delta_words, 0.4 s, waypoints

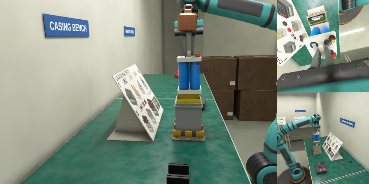R 197 63 961, -4 97 -25, 98 -2 -21, 14. Camera 403, -1 22 98, 100 4 0

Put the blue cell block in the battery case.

R right 1 down 6 away 2 tipaway 0 close 14
